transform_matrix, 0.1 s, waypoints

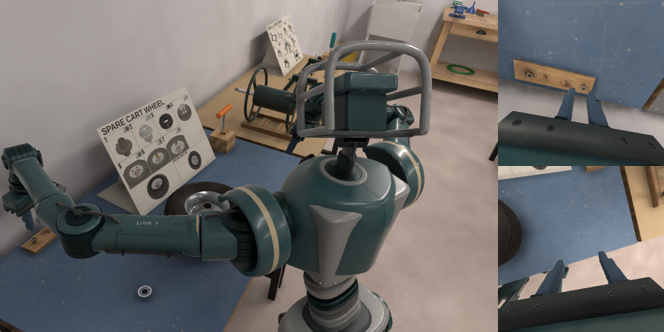R 392 -199 206, 31 3 -95, 49 -86 14, 64. L 516 566 90, 5 3 -100, -56 83 0, 23. Base. Camera -394 574 844, 66 -50 -56, -55 -83 10
right matrix: 0.816 0.488 0.309 0.392 0.506 -0.862 0.025 -0.199 0.278 0.136 -0.951 0.206; gripper: 0.064
left matrix: -0.824 -0.564 0.055 0.516 -0.563 0.826 0.032 0.566 -0.064 -0.004 -0.998 0.090; gripper: 0.023
base: 0.000 0.000 0.000

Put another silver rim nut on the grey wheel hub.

right matrix: 0.817 0.488 0.308 0.392 0.506 -0.862 0.025 -0.200 0.278 0.135 -0.951 0.206
left matrix: -0.824 -0.563 0.060 0.521 -0.562 0.826 0.039 0.578 -0.072 -0.001 -0.997 0.086
